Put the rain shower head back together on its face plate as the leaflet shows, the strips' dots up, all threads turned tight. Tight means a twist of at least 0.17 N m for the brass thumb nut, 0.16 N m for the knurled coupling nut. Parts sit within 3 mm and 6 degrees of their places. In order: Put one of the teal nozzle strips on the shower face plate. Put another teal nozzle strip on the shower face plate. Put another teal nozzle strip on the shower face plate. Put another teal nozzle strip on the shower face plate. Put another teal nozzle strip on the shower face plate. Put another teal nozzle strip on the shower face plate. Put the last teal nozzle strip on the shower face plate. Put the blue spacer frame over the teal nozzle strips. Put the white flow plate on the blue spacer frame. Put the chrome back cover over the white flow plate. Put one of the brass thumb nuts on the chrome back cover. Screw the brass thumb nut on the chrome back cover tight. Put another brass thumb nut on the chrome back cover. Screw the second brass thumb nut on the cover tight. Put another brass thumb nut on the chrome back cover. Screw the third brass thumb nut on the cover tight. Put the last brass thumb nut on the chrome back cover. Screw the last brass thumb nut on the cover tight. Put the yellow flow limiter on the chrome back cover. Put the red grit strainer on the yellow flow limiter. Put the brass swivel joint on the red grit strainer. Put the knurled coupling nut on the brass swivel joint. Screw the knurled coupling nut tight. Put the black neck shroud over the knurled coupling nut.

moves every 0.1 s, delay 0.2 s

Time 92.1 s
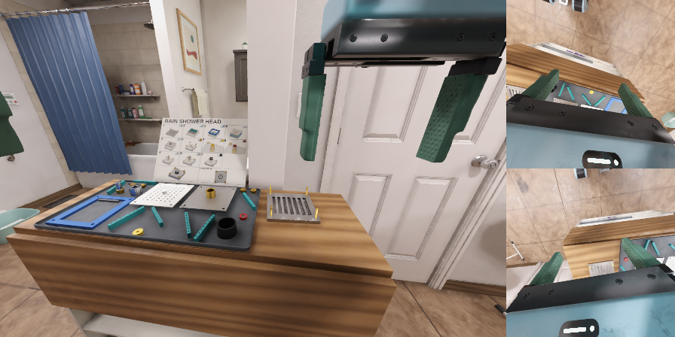C522 R530511291500600500400500504110e591493263 L436507282500600500400500504110e389482229

hold
R500498500 L500498500
R500494499e500493498 L500494499e502493496
R500488499e500487497 L500488499e503485494
R500482499e499482496 L500483499e503480494
R500479499e498480496 L500479499e504478495
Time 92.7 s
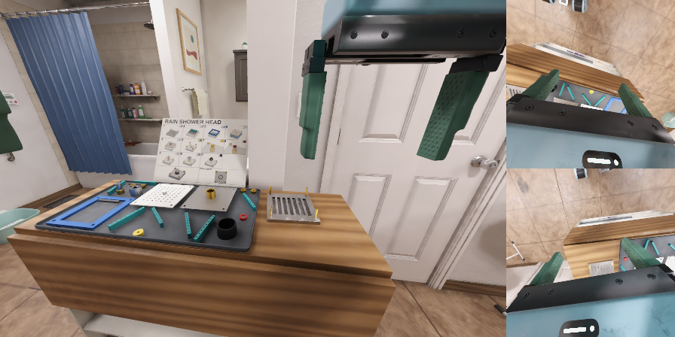C522 R530511291500600500400500504110e591494263 L436507282501600500400501504110e389483229

R500475500501500500500e496478495 L500475500501500500500e505477495
R500475500e496478496 L500475500e505478496
R500478500e497479496 L500478499e504479497
R500482500e499481497 L500482500e503480498
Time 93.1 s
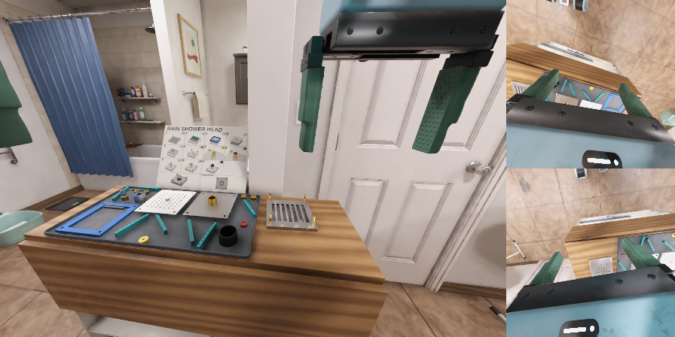C522 R530509293500600501400500504110e590493263 L436505284501600501400501504110e391482229

R500481500e499481497 L500481501e503480498
R500479500e498480496 L500479500e503479498
R500480500e498479496 L500480499e502479497
R500480500e498479497 L500480499e502479498
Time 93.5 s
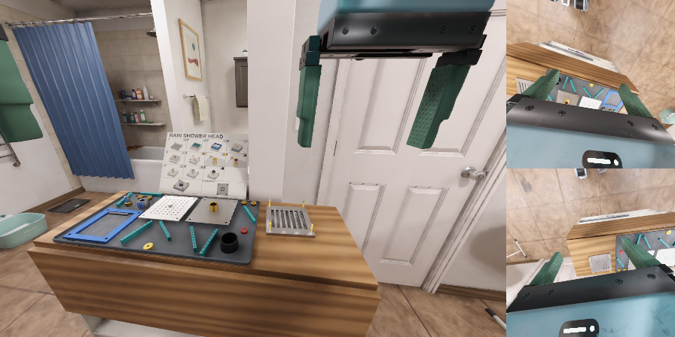C522 R530509295500600501400500504110e589493264 L436505286501600501400501504110e393481230

R500479500e498479497 L500479500e503478498
R500478500e498479497 L500478500e503478497
R500479500e498479497 L500479500e503478497
R500480499e498479497 L500480500e502478497
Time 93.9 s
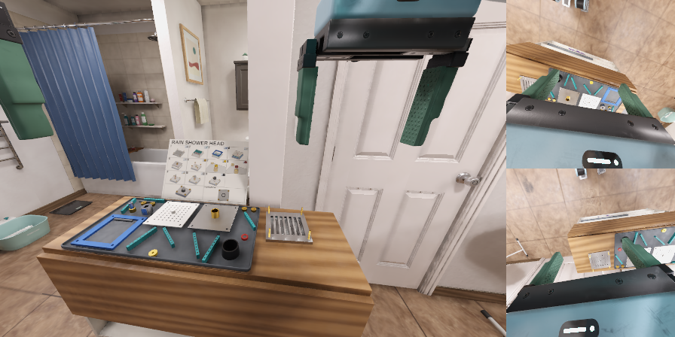C522 R530509298500600501400500504110e588493265 L436505288501600501400501504110e394481231

R499480499e499479497 L500480500e501478497
R500479500e498478497 L500479500e502477497
R500478500e498478496 L500479500e502477497
R500479500e498479497 L500480500e502477497
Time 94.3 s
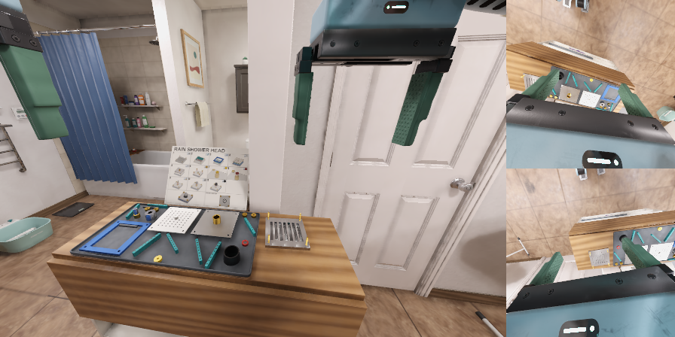C522 R530510301500600501400500504110e588494267 L437506292501600501400501504110e395482234

R500482501e499480497 L500481501e502477497
R500487502e501482497 L500486502e501478498
R500493502e501487499 L500493502e500483499
R500499503499500500500e500495501 L500499502499500500500
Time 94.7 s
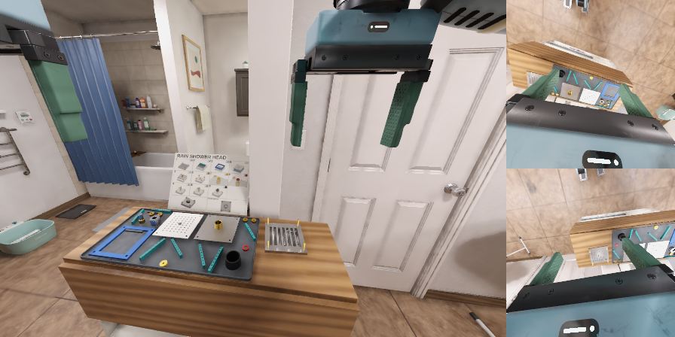C522 R530511305500600501400500504110e587494269 L437507296501600501400501504110e396481236

L500501502
hold
hold
R500498498 L500498498
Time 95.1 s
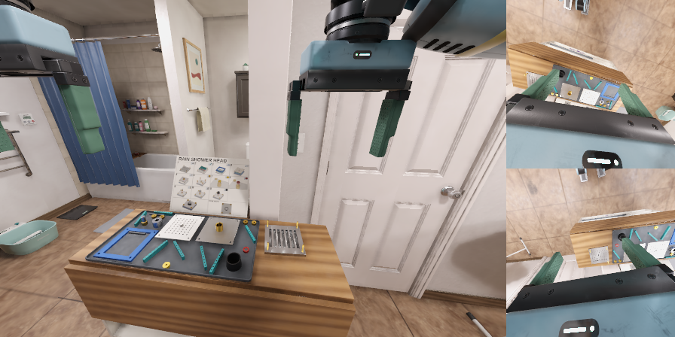C522 R530516309500600499400500504110e588497272 L437511300501600499400501504110e397482240

hold
B504503493
B511509480
B520515465
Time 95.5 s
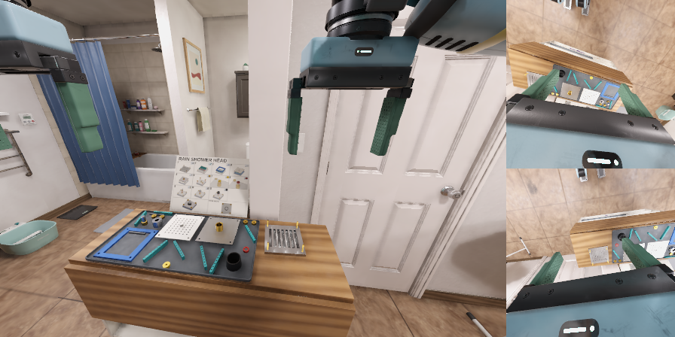C522 R530515309500600500400500504110e587496272 L437511300501600500400501504110e397482239

B528520451
B535524440
B539527433
B541528430
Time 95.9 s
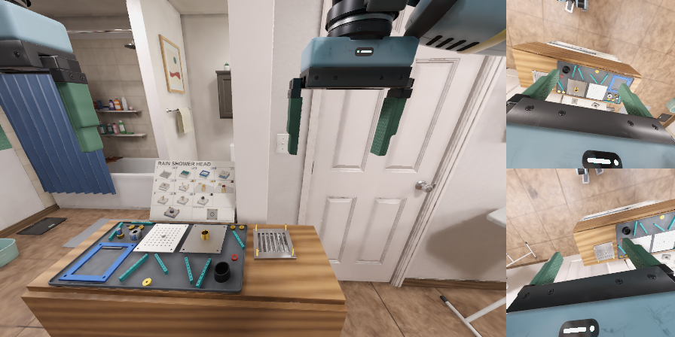C522 R530515309500600500400500504110e587496273 L437511300501600500400501504110e396482240

B541528429
B539527432
B535524439
B529520449
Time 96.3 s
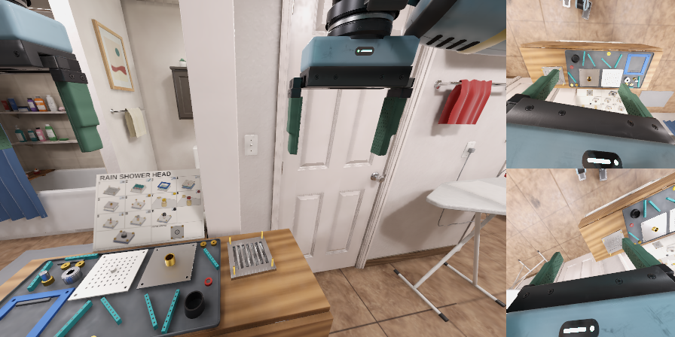C522 R530515309500600500400500504110e588496272 L437511300501600500400501504110e397481239

B522516462
B513510476
B505504491
hold
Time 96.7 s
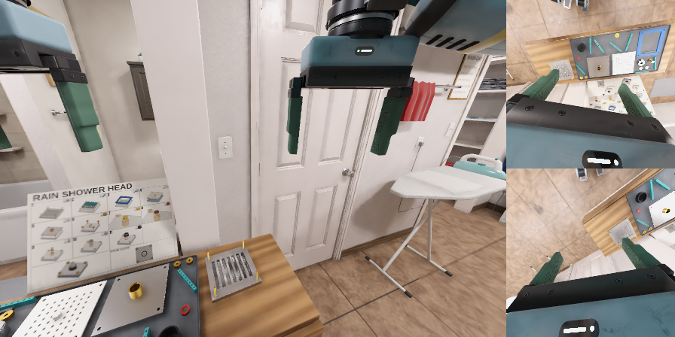C522 R530515309500600500400500504110e588496271 L437511299501600500400501504110e397481239

hold
hold
hold
hold
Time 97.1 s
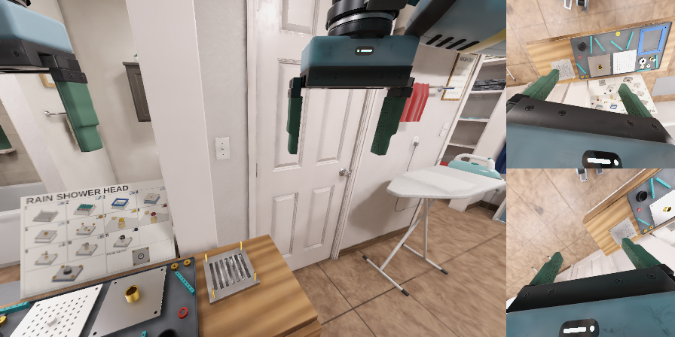C522 R530515309500600500400500504110e587496273 L437511299501600500400501504110e396482240

hold
hold
hold
L499500500
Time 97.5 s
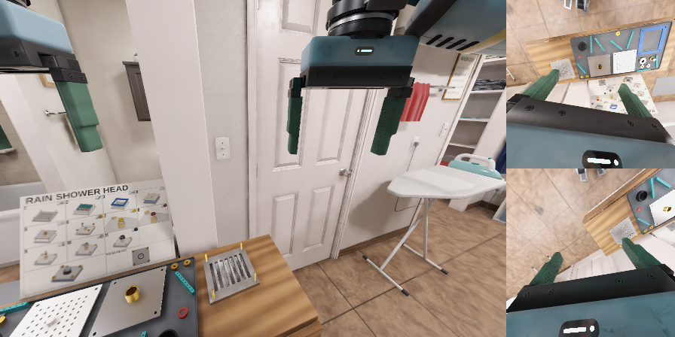C522 R530515309500600500400500504110e588496272 L437511299501600500400501504110e397481239

L496501501500499500500
L493501500500497501500
L490501500501496501500
L486502500501496501500e497500492
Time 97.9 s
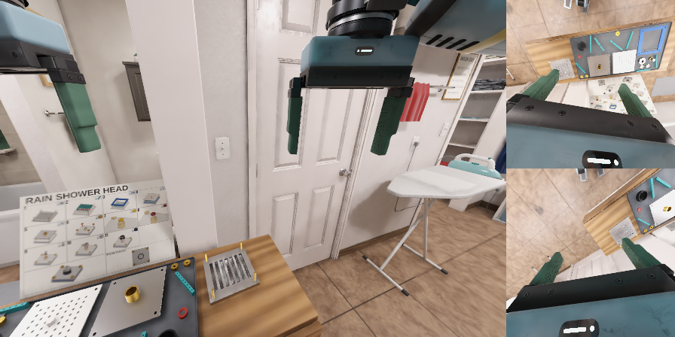C522 R530515309500600500400500504110e587496272 L436511300501600500400501503110e396482239

L482503500500494501500e497499491
R500500500 L479502499501493502500e495500490
L475503498501492502500e493502489
L472505497500491502500e493502488
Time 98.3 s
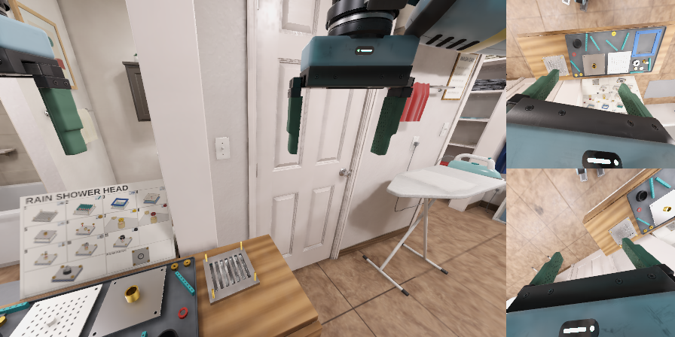C522 R530515309500600500400500504110e587496272 L429512300499600501400499495110e395482236

L469505496500490502500e493502486
L466506495501490502500e492503485
L464508493500489502500e490505484
L462509491500488502500e490505483
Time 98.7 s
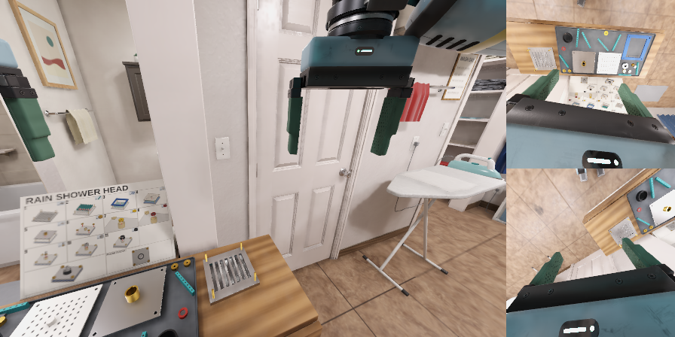C522 R530515309500600500400500504110e588496272 L418514299496600501402497483110e392483231

L460511489500488502500e490506482
L458514487499487501500e489507481
L457516484499487501500e489508481
L457518482498487501500e488510480
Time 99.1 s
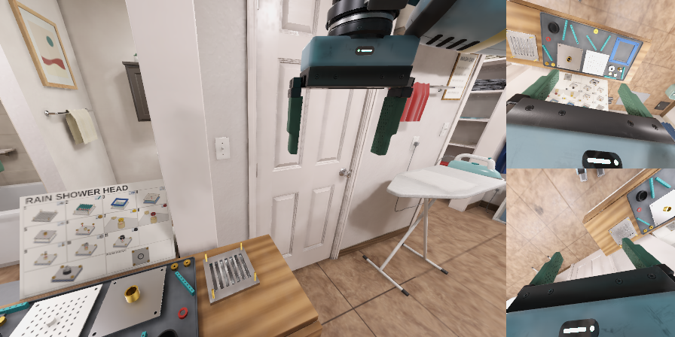C522 R530515309500600500400500504110e588496272 L400519294494600500407494464110e387485223

L458521479498487500500e488512480
L459523477498488500500e487513478
L460525474498489500500e486516476
L462526473499491499500e485519474
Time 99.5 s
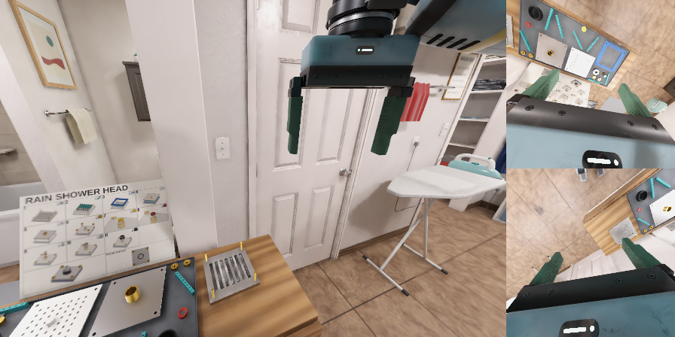C522 R530515309500600500400500504110e587496272 L381527286494600496416493446110e381490214

L465527473500493499500
L470528475501495499500
L475530477502497499500e486527475
L479531480e486530478
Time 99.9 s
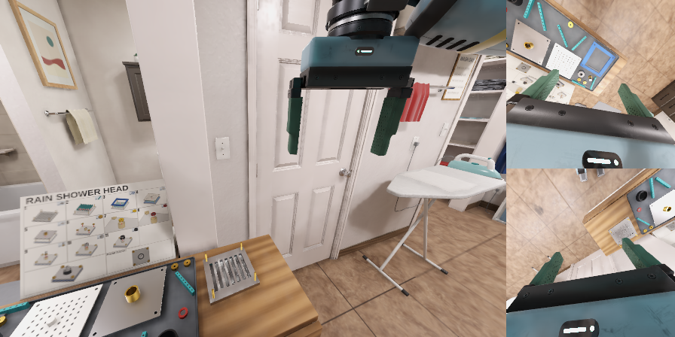C522 R530515309500600500400500504110e588496272 L365540275497600495423494436110e375498204

L483533483501500499500e487530482
L488535487501501498500e488531485
L492535491501502498500e488531487
L495536494501503499500e489532491
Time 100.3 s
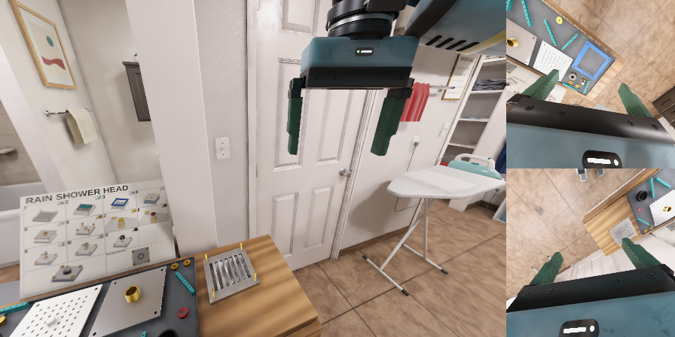C522 R530515309500600500400500504110e588496272 L358552267498600497424497435110e369511194

L498535497501504499500e490532493
L502534501501506499500e490531497
L504532504502507499500e491529499
L507532506502507499500e491530503
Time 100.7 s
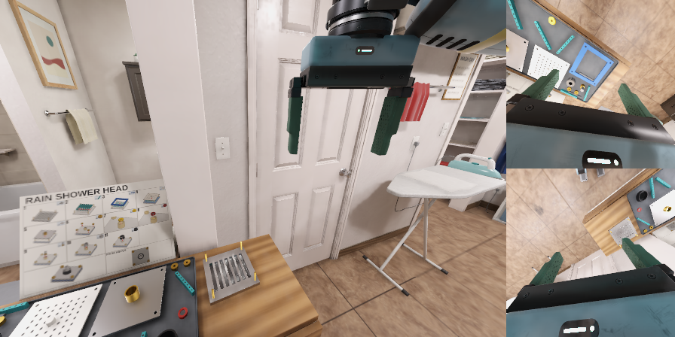C522 R530515309500600500400500504110e587496272 L355569265501600500421501439110e364525189

L510531508501508499500e492529505
L512530510500510499500e492527508
L514529510500511499500e493524509
L515527509500511499500e494522511
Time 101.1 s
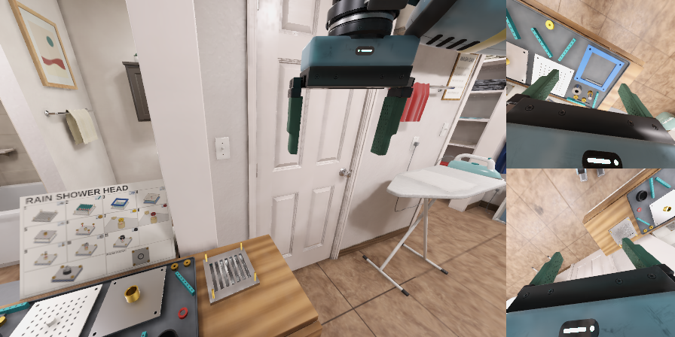C522 R530515309500600500400500504110e588496272 L359583268503600502414503449110e360538190

L515525509499511500500e495519511
L515522509499511500500e496515511
L515520509500511500500e497514511
L515517509500511500500e496514510
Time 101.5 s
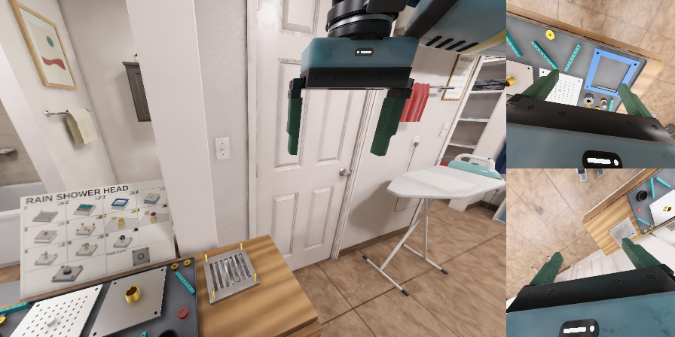C522 R530515309500600500400500504110e588496272 L365594272503600500407503464110e357547194

L514515508500510500500e497512511
L513512508500510501500e497508509
L512513506500509501500e498509509
L511508507501508501500e499507509
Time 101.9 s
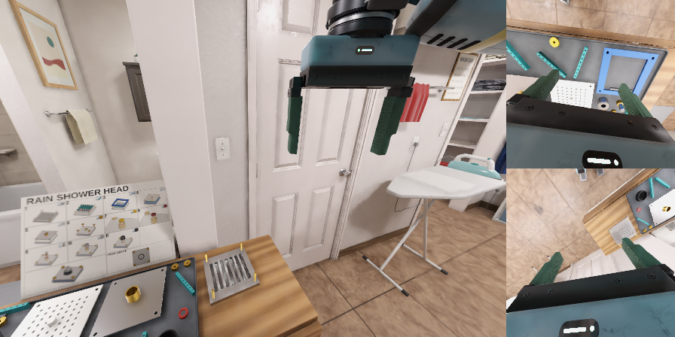C522 R530515309500600500400500504110e588496272 L371601276503600500402503478110e356553200

L509509504500507501500e499505509
L508506504500506501500e498507507
L507503505501505501500
L505505503500504501500
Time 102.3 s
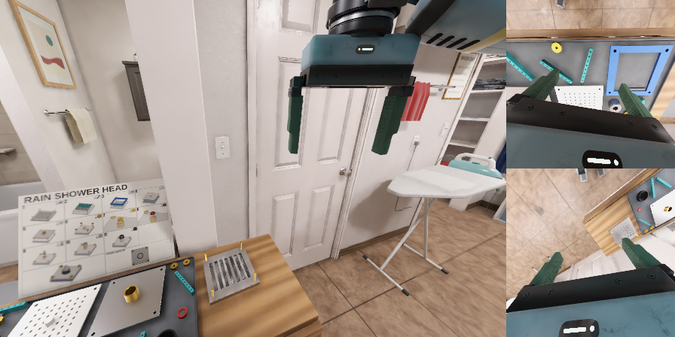C522 R530514308500600500400500504110e587497272 L376605278501600500400501492110e355556203

L504504501500503500500
L502501501
L501500500
hold
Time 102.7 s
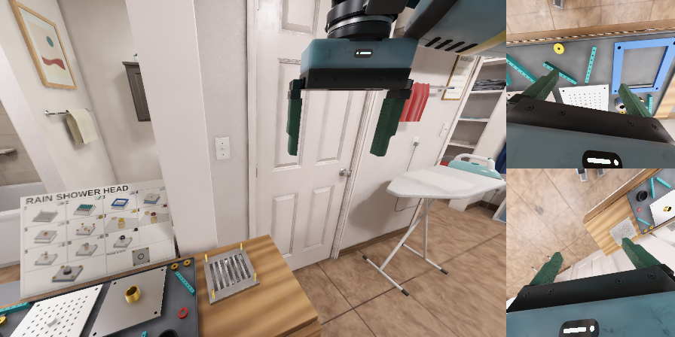C522 R530516309500600500400500504110e588496272 L378607279500600500400500497110e355557205

hold
hold
L500508501500500500460e499503501
L500518501500500500460e500503502
L499525502500500500460e499501503
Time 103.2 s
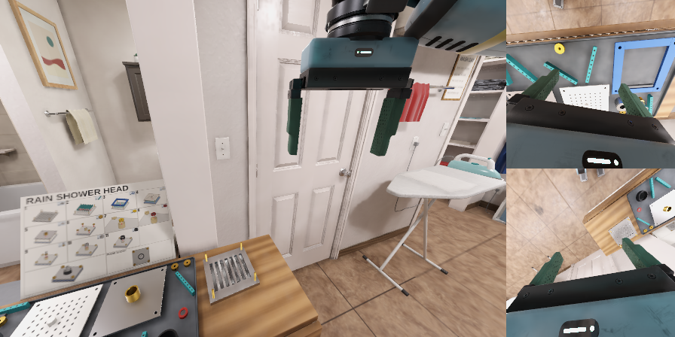C522 R530515309500600500400500504110e588496272 L378607279500600500400500497110e355557205

L499528502500500500460e499499504
L500523501500501500460e499499504
L500516500500501501463
L500510500
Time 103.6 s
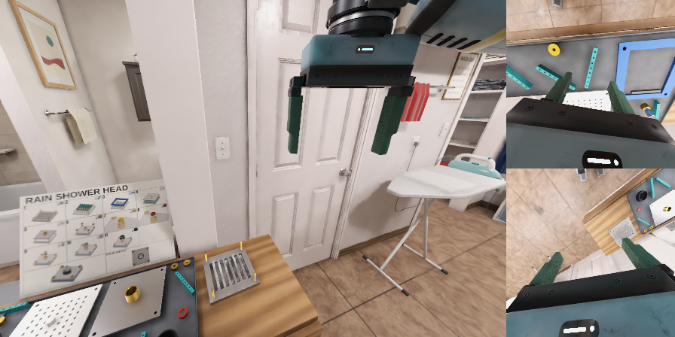C522 R530515309500600500400500504110e587496272 L378617280500600500400500497060e355557206

L500506501
L500503500
hold
hold
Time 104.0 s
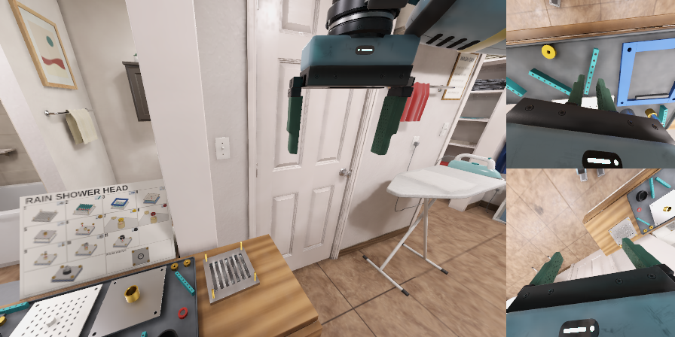C522 R530515309500600500400500504110e587496272 L378622280499600500400499498023e354557207

hold
L500507500500499499500
L501514499
L500515498500499500500
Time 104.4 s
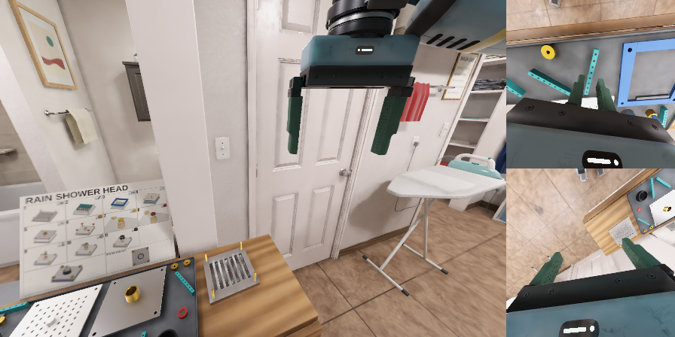C522 R530515309500600500400500504110e587496272 L378623280500600500400500498023e354557207

L500512499
L500507500
hold
hold
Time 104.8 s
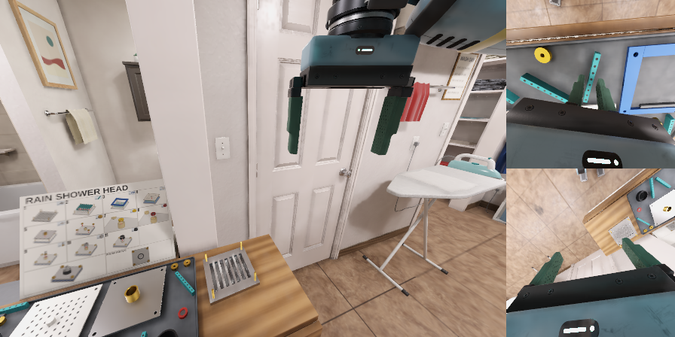C522 R530515309500600500400500504110e587496272 L378629280500600500400500496023e354556208

L500500500500500500477
hold
hold
hold
hold
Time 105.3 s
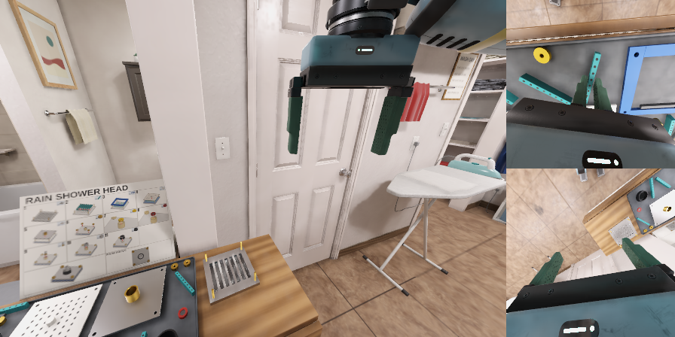C522 R530515309500600500400500504110e587496272 L378629280500600500400500496008e354556208

hold
L501490500
L502480501
L508471506500499500500
L516468513500498500500
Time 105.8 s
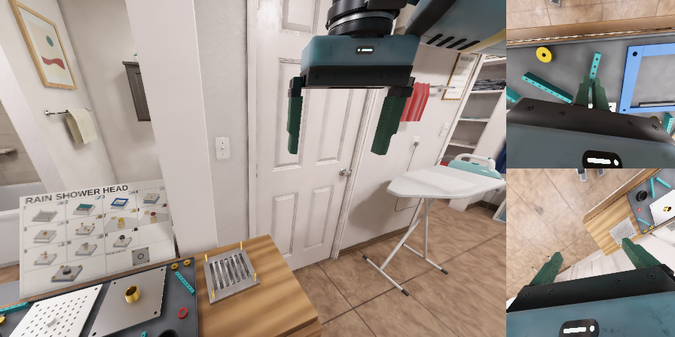C522 R530515309500600500400500504110e588496272 L378626280500600500400500496008e354556208

L531478525500497500500
L543491534500495500500
L548498537499494500500
L549499537500494499500
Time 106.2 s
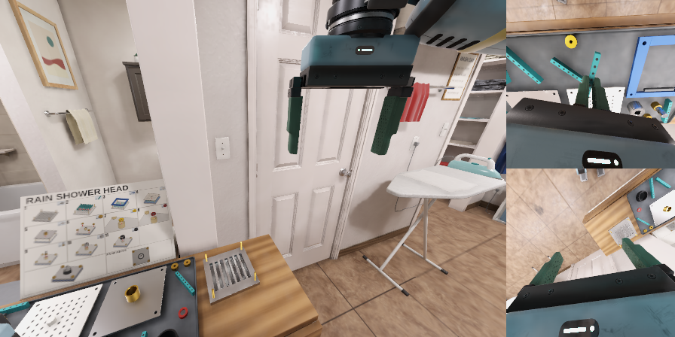C522 R530515309500600500400500504110e587496272 L386616286500600500400500494008e354555215

L549499537501495499500e514487563
L549499537501495499500
L549498538500494500500
L549499537500494500500
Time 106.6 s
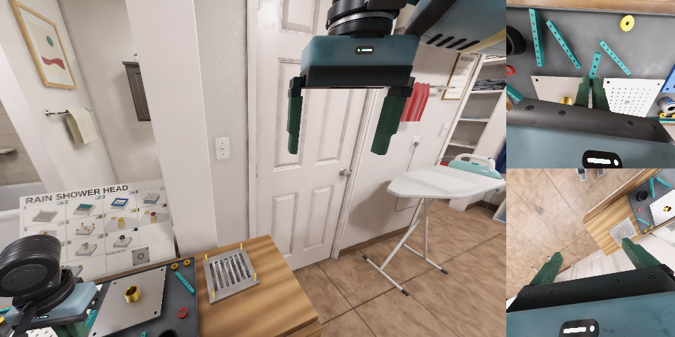C522 R530515309500600500400500504110e588496272 L410615304500600500401500484008e357550243

L549499537501495499500e533492552
L548499537501495499500
L548498537500494500500
L549499537500494500500
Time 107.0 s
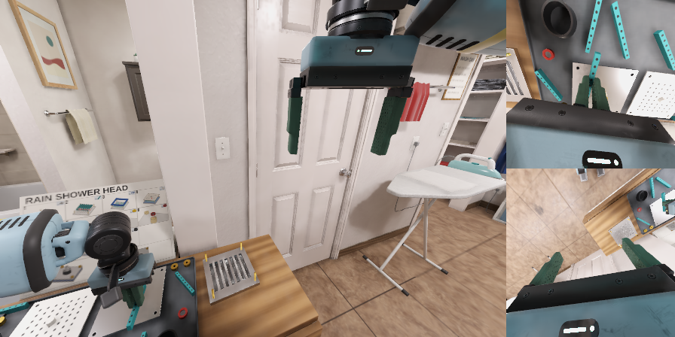C522 R530515309500600500400500504110e587496272 L431614319500600500403500476008e370546268

L548499537501495499500
L547499536501495499500e547499532
L542499532501495500500
L534500527501496500500
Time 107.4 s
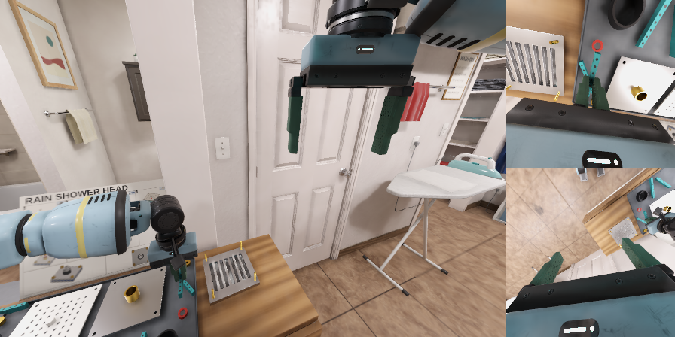C522 R530515309500600500400500504110e587496272 L452614335501600499406500467008e389546287

L524502519500498500500
L515503513500498500500
L508504507
L503504503
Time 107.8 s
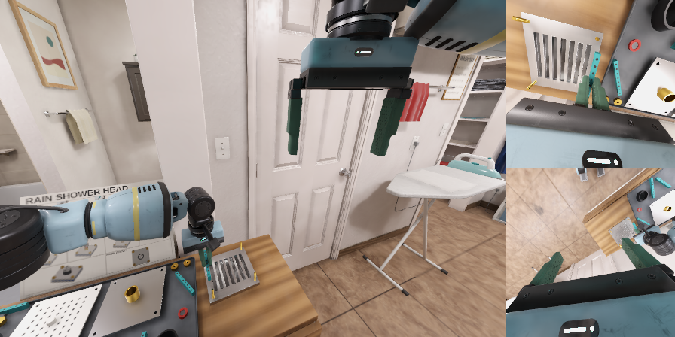C522 R530515309500600500400500504110e587496272 L466614346501600499407500463008e406547297

L501502502
L500501501
hold
hold
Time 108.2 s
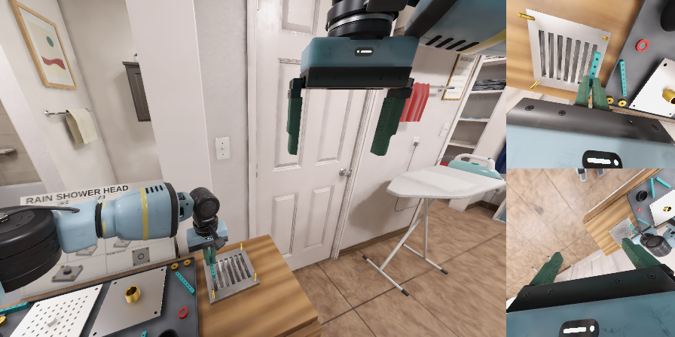C522 R530515309500600500400500504110e588496272 L468615347501600499408500461008e410548298

L501510498
L502519497
L502523497501500500500
L502521499e502507501
L501518499
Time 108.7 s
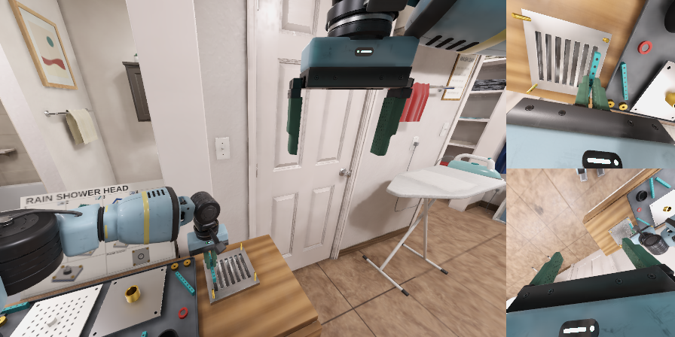C522 R530515309500600500400500504110e588496272 L468618347501600499408500461008e410550298

L501512499
L500509500
L500507500
hold
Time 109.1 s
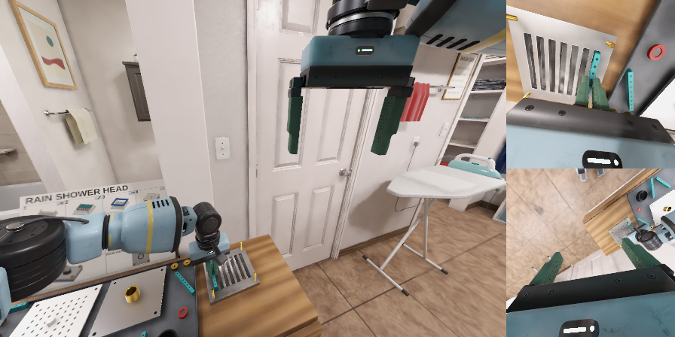C522 R530515309500600500400500504110e587496272 L469627346501600500408501461008e411553298

hold
hold
L500500500500500500510
L500500500500500500508
hold
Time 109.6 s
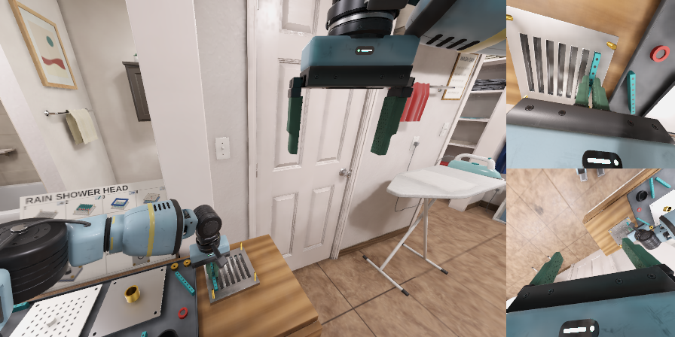C522 R530515309500600500400500504110e587496272 L469629346501600500408501461008e411554298

hold
hold
hold
L499491499
L496483497500499500507
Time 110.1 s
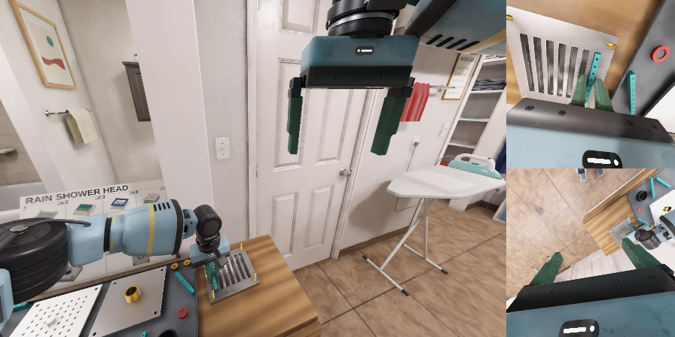C522 R530515309500600500400500504110e587496272 L469629346501600500408501461016e411554298

L483484487500495499500
L468492475500490500500
L457496468500486500500e454490477
L453497464499485500500
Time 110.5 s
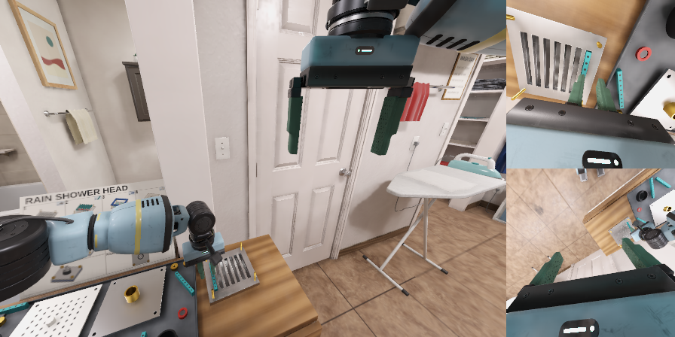C522 R530515309500600500400500504110e587496272 L464623342501600500410501457023e406551297

L452498462499485500500
L452498461499485500500
L451498461499484500500
L451498462499484500500e460498454
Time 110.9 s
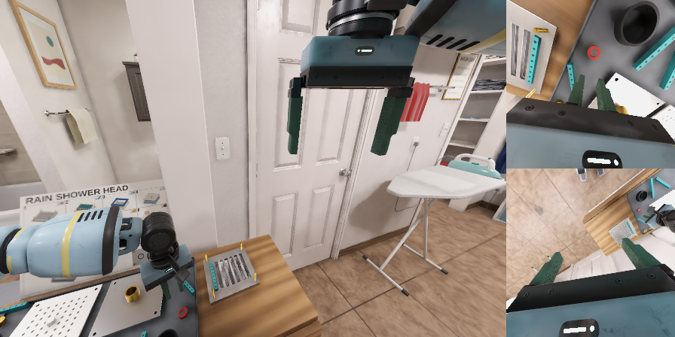C522 R530515309500600500400500504110e587496272 L444622327501600501422501438023e385548284

L452499462499485500500
L452498463499485501500
L452498462499485501500
L453498463500485500500
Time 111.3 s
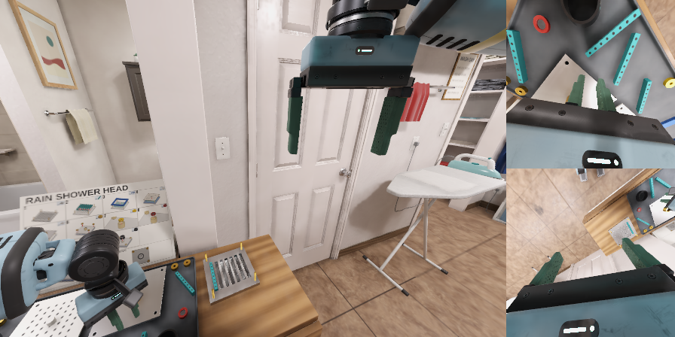C522 R530515309500600500400500504110e588496272 L422621310501600500438501421023e366548264

L458499467500487500500
L465499473499490501500
L475501481499492501500
L484503488499494500500
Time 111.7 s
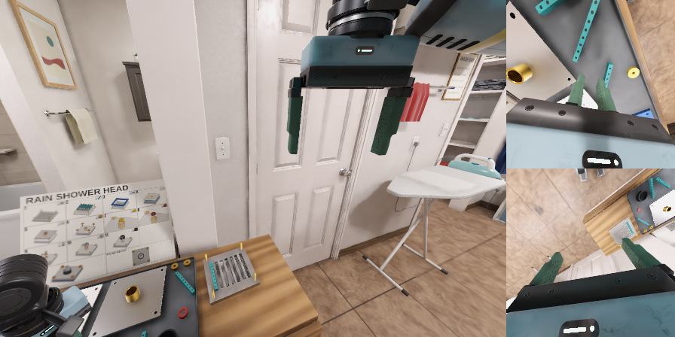C522 R530515309500600500400500504110e588496272 L405621297501600501455501411023e356552238

L491504493
L495504497500499500500
L498503499
hold
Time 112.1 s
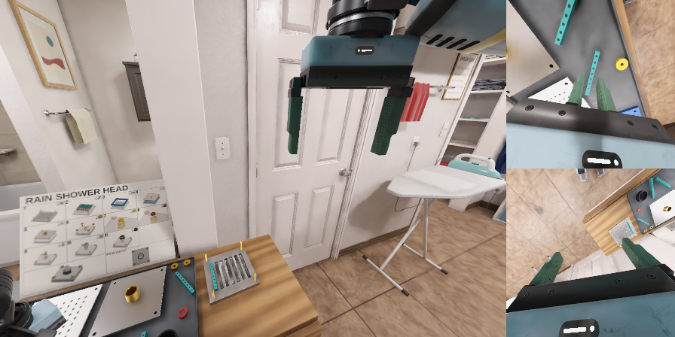C522 R530515309500600500400500504110e588496272 L397621291501600500462500407023e354554227

hold
L500505500
L500510500500500501500
L500512500
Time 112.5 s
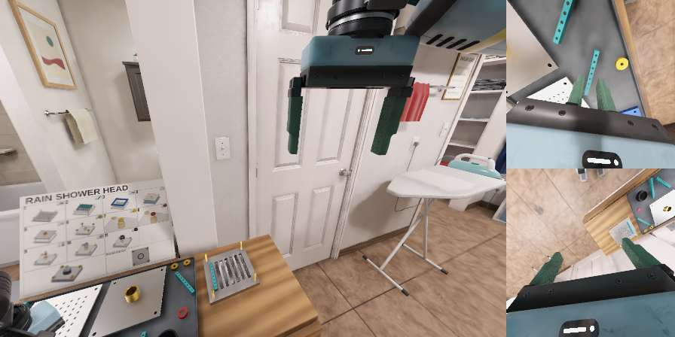C522 R530515309500600500400500504110e587496272 L396622290501600500463501407023e354554227

L500510500
L500509500
L500508500
hold
